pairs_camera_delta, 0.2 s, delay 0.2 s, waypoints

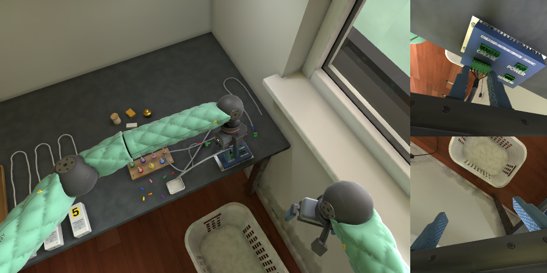R 281 231 700, 2 48 88, -96 -24 15, 110. L 98 69 983, 9 77 63, 80 -43 41, 31. Camera 1722, -2 -48 -88

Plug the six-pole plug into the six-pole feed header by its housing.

R: position x=+0 y=-1 z=+1 | L: position x=+0 y=+0 z=-1 rotation rx=+0.7 ry=+0.0 rz=-0.6 grip=-9
